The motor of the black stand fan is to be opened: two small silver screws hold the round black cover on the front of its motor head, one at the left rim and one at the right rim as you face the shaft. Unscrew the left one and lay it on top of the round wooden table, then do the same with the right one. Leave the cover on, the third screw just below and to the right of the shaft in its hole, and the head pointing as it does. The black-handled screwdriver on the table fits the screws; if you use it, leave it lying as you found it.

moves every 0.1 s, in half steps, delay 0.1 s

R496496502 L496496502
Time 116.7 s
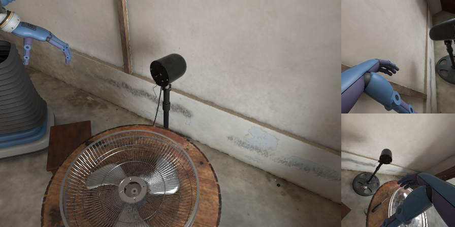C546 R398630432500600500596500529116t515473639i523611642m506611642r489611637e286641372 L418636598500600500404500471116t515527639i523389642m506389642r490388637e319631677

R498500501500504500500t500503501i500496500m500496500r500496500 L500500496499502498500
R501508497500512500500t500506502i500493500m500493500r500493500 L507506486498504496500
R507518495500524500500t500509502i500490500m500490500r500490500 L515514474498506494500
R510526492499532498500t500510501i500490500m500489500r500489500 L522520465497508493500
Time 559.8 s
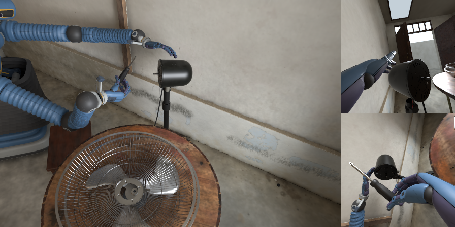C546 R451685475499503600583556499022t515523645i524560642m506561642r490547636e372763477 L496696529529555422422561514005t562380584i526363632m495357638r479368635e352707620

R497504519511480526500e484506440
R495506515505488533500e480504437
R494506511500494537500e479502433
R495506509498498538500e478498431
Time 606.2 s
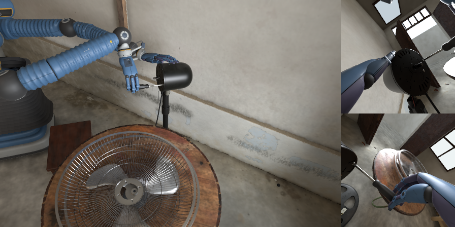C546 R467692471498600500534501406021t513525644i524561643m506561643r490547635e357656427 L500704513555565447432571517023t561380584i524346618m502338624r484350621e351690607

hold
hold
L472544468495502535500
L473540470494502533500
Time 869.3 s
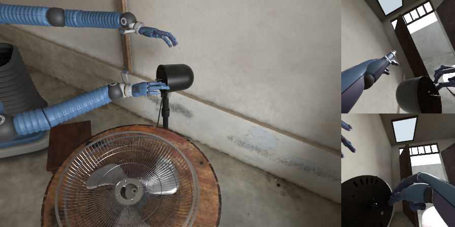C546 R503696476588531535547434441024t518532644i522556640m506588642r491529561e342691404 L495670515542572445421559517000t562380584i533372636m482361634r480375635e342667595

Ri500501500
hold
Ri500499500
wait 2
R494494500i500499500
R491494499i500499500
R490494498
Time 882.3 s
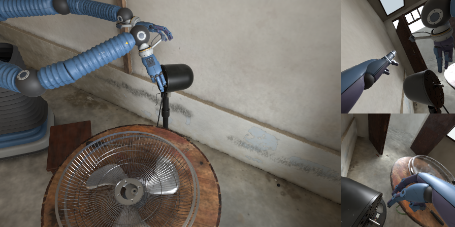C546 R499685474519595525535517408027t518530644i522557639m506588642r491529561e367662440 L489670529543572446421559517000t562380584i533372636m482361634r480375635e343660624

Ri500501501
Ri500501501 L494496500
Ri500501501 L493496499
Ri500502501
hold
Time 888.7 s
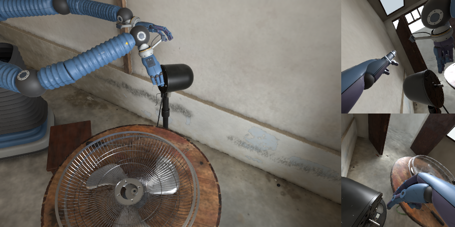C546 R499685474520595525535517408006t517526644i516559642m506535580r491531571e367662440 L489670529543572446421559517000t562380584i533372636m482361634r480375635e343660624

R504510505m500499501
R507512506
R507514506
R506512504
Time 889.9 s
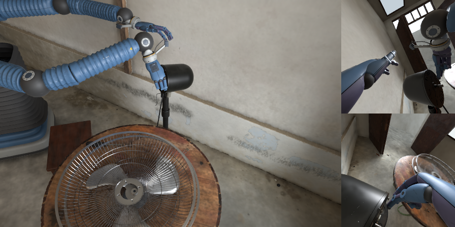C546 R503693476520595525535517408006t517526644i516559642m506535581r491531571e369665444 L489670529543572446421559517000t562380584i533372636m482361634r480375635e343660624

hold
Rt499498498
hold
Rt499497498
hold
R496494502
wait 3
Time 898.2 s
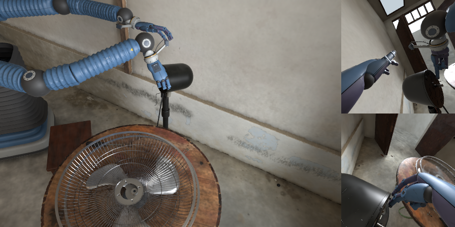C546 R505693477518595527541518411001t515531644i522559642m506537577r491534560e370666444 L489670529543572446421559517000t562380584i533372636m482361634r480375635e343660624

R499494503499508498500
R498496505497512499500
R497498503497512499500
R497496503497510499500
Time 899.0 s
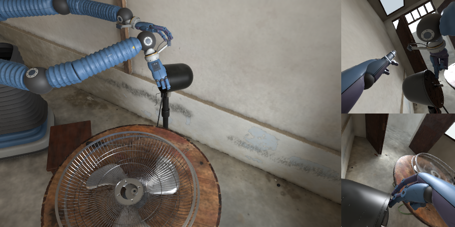C546 R505693477521595523531516406001t515531644i522559642m506537577r491534560e371665448 L489670529543572446421559517000t562380584i533372636m482361634r480375635e343660624

hold
R496494502
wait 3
R496496502501502493500t499499500
R494498500504506488500
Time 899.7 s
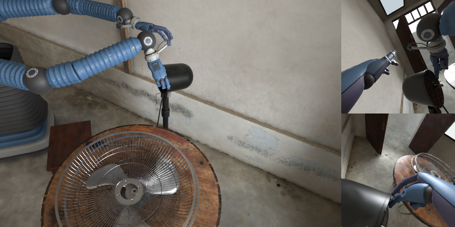C546 R505693477521595523531516406002t515531644i522559642m506537577r491534560e371665448 L489670529543572446421559517000t562380584i533372636m482361634r480375635e343660624

R493498499505506487500t499498500
R493496499506504489500t498498500
R494496502505502491500
hold
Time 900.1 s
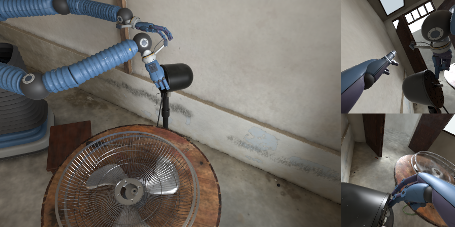C546 R505693477531592525528517406002t515531644i522559642m506537577r491534560e369668442 L489670529543572446421559517000t562380584i533372636m482361634r480375635e343660624

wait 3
Rt499503500i500499500
hold
R498494501
Ri500499500
hold
hold
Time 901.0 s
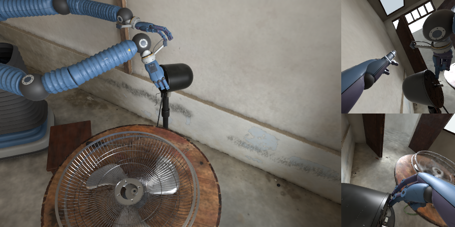C546 R505693477531591526529517406000t515532644i522557642m506537577r491534560e368668441 L489670529543572446421559517000t562380584i533372636m482361634r480375635e343660624

Ri500499500
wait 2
R496496500503504501500t499503499i500499500
R496496500506506504500
R496496502506508504500i500499500
R496496502506508504500t499503499i500499500
Rt499503500
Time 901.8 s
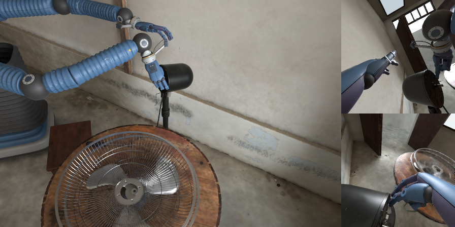C546 R505693478531591528525521405000t515534644i522556643m506537576r491534560e369668442 L489670529543572446421559517000t562380584i533372636m482361634r480375635e343660624

Rt499502500i500499500
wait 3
Ri500499500
hold
hold
Ri500499500
Ri500499500
hold
Ri500499500
hold
Ri500499500
Ri500498500
hold
hold
Ri500497499
Rt500501500i500499500m500500499
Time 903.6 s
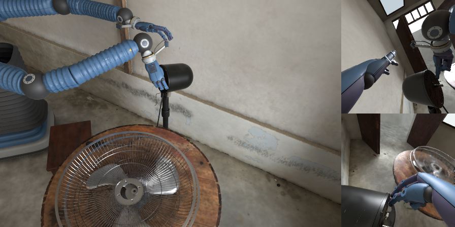C546 R504693477530591529522522405000t515534644i522554643m506537577r491534560e369668443 L489670528543572446421559517000t562380584i533372636m482361634r480375635e343660624

Rt500501500i500501500m500500499
R496494500t500499500m500500499
Ri500502500m499500500
Rt500498499m499500500
Rt499497500i500502500m500500501
Rt499496500m501500500
Rt499495500
Rt499497500i500499500
Rt499496500i497499500m500499501r500498505
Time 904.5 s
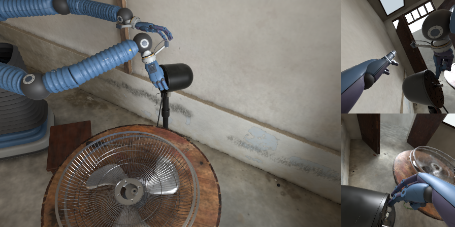C546 R504693477530591529522522405001t516531644i522557643m506537578r491534560e369668442 L489670529543572446421559517000t562380584i533372636m482361634r480375635e343660624

Ri496499499r500498507
Ri495500499m500499502r500499507
Rm500499502r500499505
R496496502500498500500i497500500r500499504
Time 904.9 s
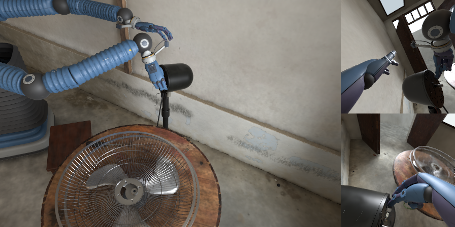C546 R504693477530591529522522405001t516529644i517556642m506536579r491532567e369668442 L489670529543572446421559517000t562380584i533372636m482361634r480375635e343660624

R498494501500490504500t500498499i499500500m500499502
R500492500499480509500i499500500
R503492501498474512500
R503494503498474512500
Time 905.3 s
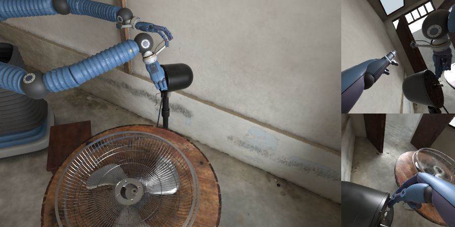C546 R504693477523592531531523408000t517530644i516556643m506535581r491531570e369668443 L489670529543572446421559517000t562380584i533372636m482361634r480375635e343660624

R502492504496474510500e514488535
R502492504498476510500e509488533
R500492500498486505500
hold
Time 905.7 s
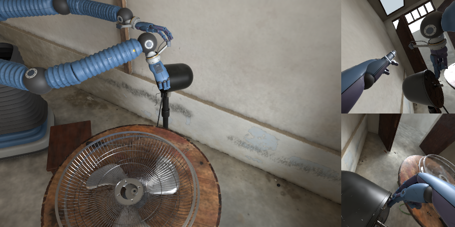C546 R505693477510594533545525414000t517530644i515556643m506535581r491531570e371665447 L489670529543572446421559517000t562380584i533372636m482361634r480375635e343660624

Rt498497500
Rm501500501
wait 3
R500494504t499499499
R500494506m500500501
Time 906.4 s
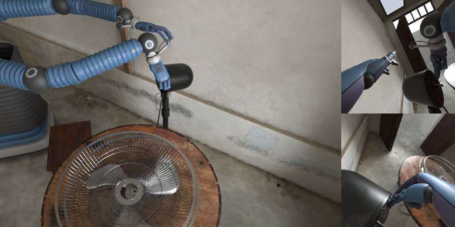C546 R505693477510594532545525414002t516528644i515556643m507534581r491531570e371664448 L489670529543572446421559517000t562380584i533372636m482361634r480375635e343660624

R500494506
hold
R497494503
Rt498496499i499499499
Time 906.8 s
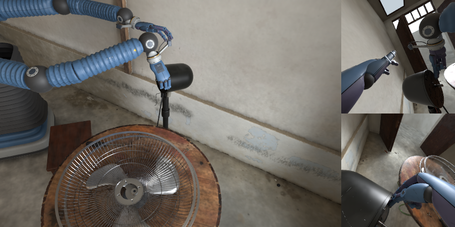C546 R505693478510594532545525414001t516530644i515557643m506535581r491531570e371664449 L489670528543572446421559517000t562380584i533372636m482361634r480375635e343660624

R497496503i499498499
Rt498495499
Rm499500501
Rt498494499
Ri501498499
Rt498494498
Rt498494498i501497499m500500501
hold
Rt497493499i500497500
Rt499505499i500498500
hold
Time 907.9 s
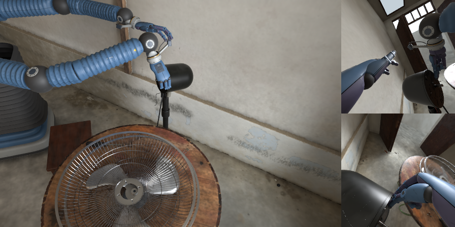C546 R505693478510594532545524414002t515528644i515557642m506535582r491531570e371664449 L489670529543572446421559517000t562380584i533372636m482361634r480375635e343660624

Rm501500500
Rt499505499m500500499
Rt499505499
Rt499505499
Rt499506500m501499499
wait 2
Rt500506500
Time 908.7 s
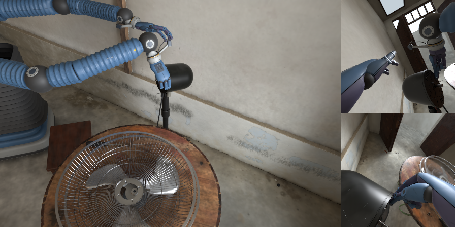C546 R505693478510594532545524414000t516537644i515557643m507535581r491531570e371664449 L489670529543572446421559517000t562380584i533372636m482361634r480375635e343660624

hold
hold
R494494500t499503499
R491494499
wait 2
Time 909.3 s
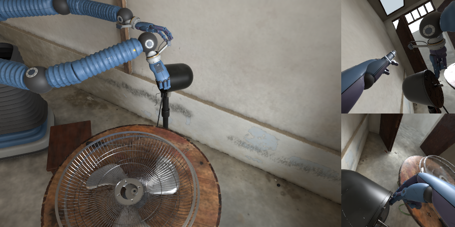C546 R505693478510594532545524414000t516537644i515556643m507535581r491531570e371664448 L490671529543572446421559517000t562380584i533372636m482361634r480375635e343660624

Ri500499500 L493494503
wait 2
Rt499501500i500499500
Rt500499500
Ri500500499
Rt500499500i500501499
Rt499499500i500502500
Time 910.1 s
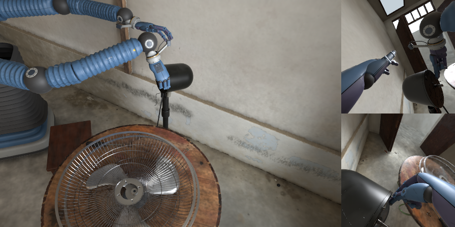C546 R505693478510594532545525414000t517536644i515557642m507535581r491531570e371664448 L489670529543572446421559517000t562380584i533372636m482361634r480375635e343660624

Rt499499500
Rt499495500i500505500
Rt498489501i500506500
Rt498489501i500504500
Ri499500500
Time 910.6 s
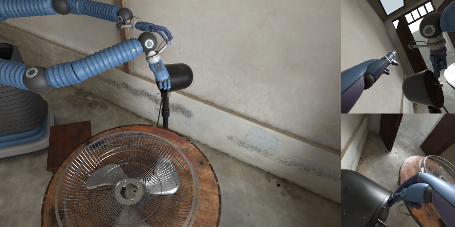C546 R505693478510594532545525414004t517530644i515563643m507534581r491531570e371664448 L489670529543572446421559517000t562380584i533372636m482361634r480375635e343660624

Ri500498500
Rt499497499i500497499m500501500
Ri500498500
Ri500498500
hold
Rt499496499m499501500
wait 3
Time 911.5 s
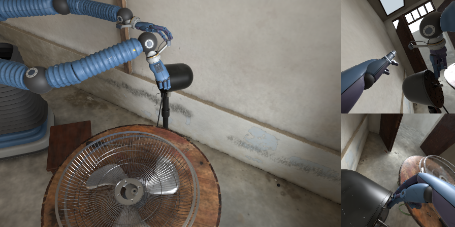C546 R505693478510594532545525414005t516527644i515560642m506534582r491531570e371664448 L489670529543572446421559517000t562380584i533372636m482361634r480375635e343660624

hold
R500494500
R501494502
R498502505
R494510507
R492506508
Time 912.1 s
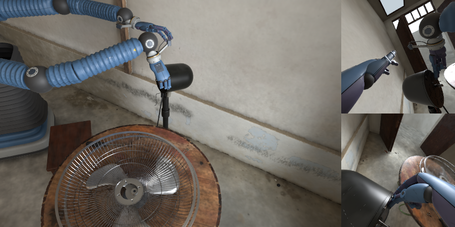C546 R505693479510594532545525414005t516527644i515560642m506534582r491531570e371664449 L489670529543572446421559517000t562380584i533372636m482361634r480375635e343660624

R494496507
R496490506t499495499
Rt498494499
Rt498493499
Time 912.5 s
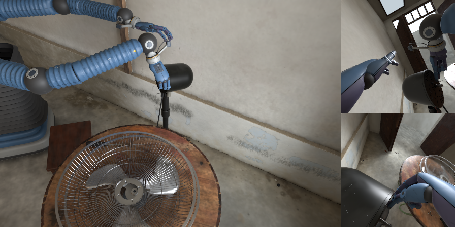C546 R505694479510594532545524414005t516527644i515560643m506534582r491531570e371665448 L489670529543572446421559517000t562380584i533372636m482361634r480375635e343660624

hold
Rt499496499
Rt500497499
hold
Ri499498499
Rt499496499
hold
R498492501t499495499i500498499
R498488501t498494499
R498488501t498493499i500498499
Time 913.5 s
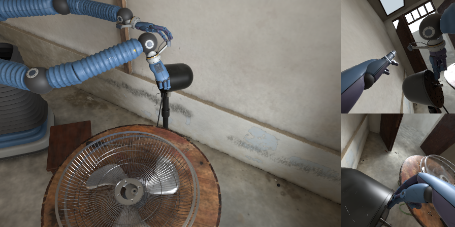C546 R505694479510594532545525414006t516526644i515561642m506534582r491531570e371665448 L489670529543572446421559517000t562380584i533372636m482361634r480375635e343660624

R498488501t498494499
R498488501t499497499i500497499
Rt500498499
hold
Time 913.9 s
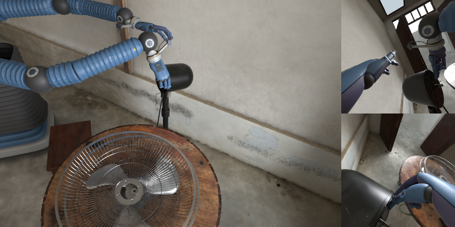C546 R505692479510594532545525414007t515525644i515561642m506534582r491531570e371664449 L489670529543572446421559517000t562380584i533372636m482361634r480375635e343660624

Ri501496499
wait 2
R497492503
R497490503
R496488506
Ri499496500
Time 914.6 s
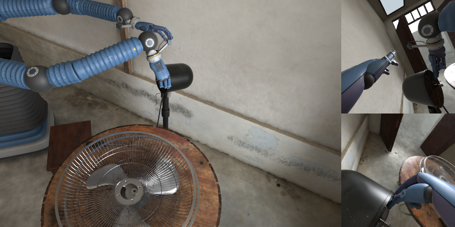C546 R505692479510594532545524414006t516527644i515560642m506534582r491531570e372664449 L489670529543572446421559517000t562380584i533372636m482361634r480375635e343660624

R495492504
hold
L494496500
hold
Ri501495498
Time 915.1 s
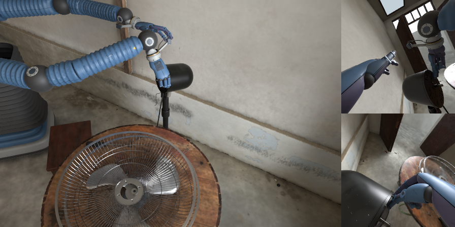C546 R505691480510594532545524414006t516527644i514561643m506534582r491531570e372664450 L489670529543572446421559517000t562380584i533372636m482361634r480375635e343660624

R498494501
R499492498
R498496496
R498502494
R496510495t499495499i500499500
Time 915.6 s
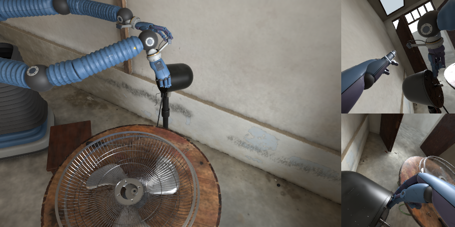C546 R505691479510594532545524414004t516527644i516557641m506534582r491531570e372664450 L489670529543572446421559517000t562380584i533372636m482361634r480375635e343660624

R494516500t499496499
R492512508i499500500
R494500511i499500500
R495490509i499502500 L493494503
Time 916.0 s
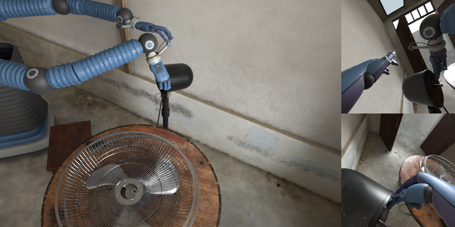C546 R505695479510594532545525414004t516527644i515558642m506534582r491531570e371666448 L489671528543572446421559517000t562380584i533372636m482361634r480375635e343660624

hold
Rt499495499i500500501
R498492501t499496499i500499500
R500490500
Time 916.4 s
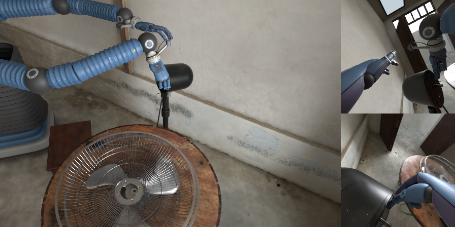C546 R505694480510594532545524414006t516527644i515561642m506534582r491531570e371666448 L489670529543572446421559517000t562380584i533372636m482361634r480375635e343660624

R500488500
R498488501t499495499i500498499
R496488502
R496488502t499494499i500497499
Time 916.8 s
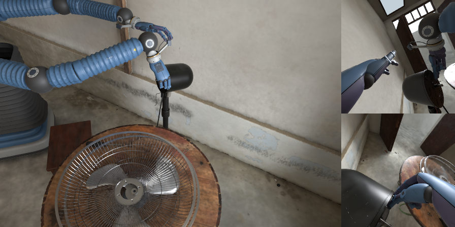C546 R505693479510594532545525414006t516527644i515561643m506534582r491531570e372665449 L489670529543572446421559517000t562380584i533372636m482361634r480375635e343660624

R496490502t499495499
R497490503t499496499i500497499
R497490503i500496499
R496490502
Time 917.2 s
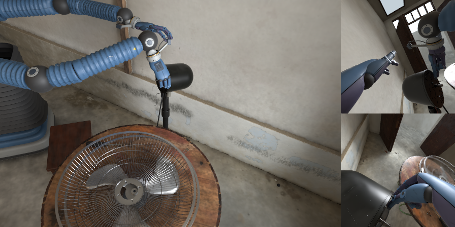C546 R505692479510594532545524414007t516526644i515561642m506534582r491531570e372664450 L489670529543572446421559517000t562380584i533372636m482361634r480375635e343660624

R499492498
R500496494
R498504494i500499500
R494510496i500501500
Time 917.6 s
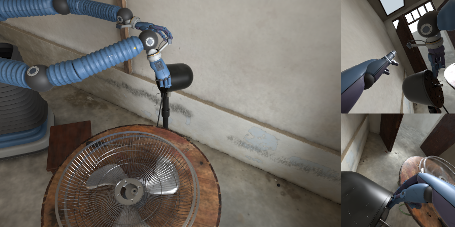C546 R505691479510594532545525414005t516526644i515559642m506534582r491531570e372664450 L489670529543572446421559517000t562380584i533372636m482361634r480375635e343660624

R493514503
R492510508i500501500
R493500509
R495490509
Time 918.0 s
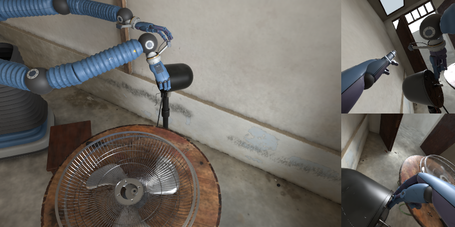C546 R505695479510594532545525414006t516526644i515560642m506534582r491531570e371666448 L489671529543572446421559517000t562380584i533372636m482361634r480375635e343660624

hold
R498492501
R499492498
R498490501i500498500
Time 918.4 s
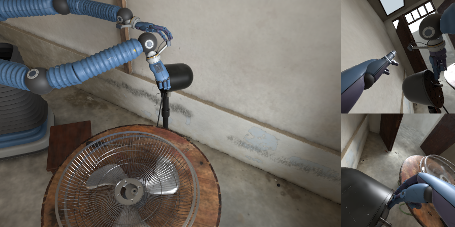C546 R505694480510594532545525414006t516526644i515561642m506534582r491531570e371666449 L489670529543572446421559517000t562380584i533372636m482361634r480375635e343660624

R498488501
R498488501
R498488501i500497499
R496490502e507494517
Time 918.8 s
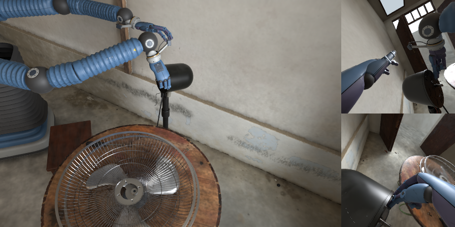C546 R505693479510594532545525414007t516526644i515561643m506534582r491531570e372665449 L489670529543572446421559517000t562380584i533372636m482361634r480375635e343660624

R496490502
R497488503
R498488505i499497499
R497490503i499496499
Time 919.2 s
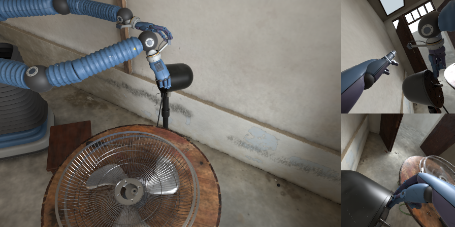C546 R505692479510594532545525414006t516526644i515561642m506534582r491531570e371664449 L489670529543572446421559517000t562380584i533372636m482361634r480375635e343660624

R498492496
R500496494
R498502494i500498500
R495510498i501500500
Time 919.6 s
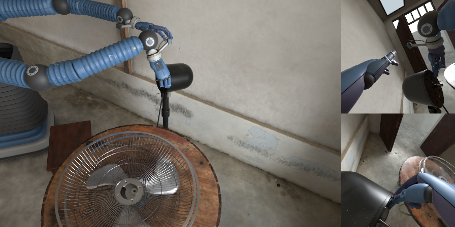C546 R505691479510594532545525414005t516526644i515559642m506534581r491531570e372663450 L489670529543572446421559517000t562380584i533372636m482361634r480375635e343660624

R492516501i501501500
R492510506t500496499
R493500509m499500500
R496492510
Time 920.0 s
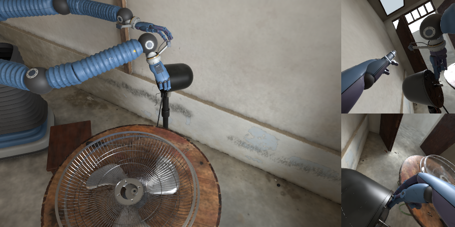C546 R505694479510594532545524414006t516526644i516560642m506534582r491531570e371665448 L489671529543572446421559517000t562380584i533372636m482361634r480375635e343660624

R496492506i499500500
R498492501t499496499
hold
R498490501t499496500
